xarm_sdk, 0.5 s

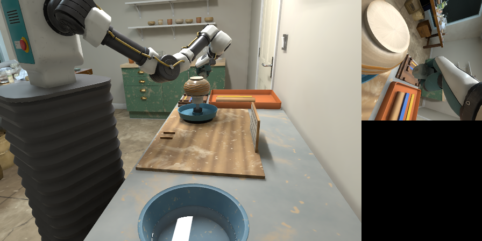R 613 -267 192, 53 13 -84, -22 98 1, 0, tips 15 47 121, 23 58 125, 4 57 125, -12 53 121, -27 55 109. Base. Camera -406 -890 412, 73 58 -36, 60 -80 -5
arm.set_servo_cartesian([612.8, -267.4, 192.3, 179.1, 32.8, -167.9])
arm.set_gripper_position(0)
arm.move_thumb(15.5, 47.0, 120.7)
arm.move_index(22.7, 58.3, 125.3)
arm.move_middle(4.4, 56.6, 124.5)
arm.move_ring(-12.0, 52.6, 121.3)
arm.move_little(-27.1, 54.7, 109.2)
base.move(0.0, 0.0, 0.0)

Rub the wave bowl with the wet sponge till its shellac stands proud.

arm.set_servo_cartesian([580.3, -267.1, 155.8, 196.8, 14.2, -166.8])
arm.move_thumb(18.4, 65.7, 111.2)
arm.move_index(20.3, 41.5, 118.4)
arm.move_middle(4.8, 49.3, 121.1)
arm.move_ring(-12.0, 52.5, 121.3)
base.move(0.0, -0.2, 0.0)
